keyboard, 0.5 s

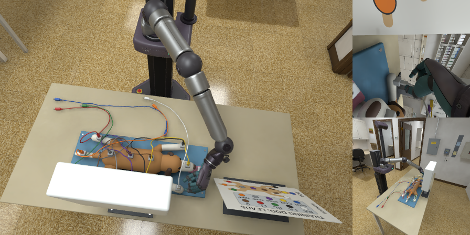R 97 978 156, -80 59 -12, 10 -7 -99, 12, tips 15 28 124, 15 66 125, 6 44 72, -10 40 66, -21 39 59. Base. Camera 1079, 5 90 44, 100 -5 0

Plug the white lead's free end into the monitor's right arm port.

> d9 r82 w27 k5 e14 l13 middle 0 0 1
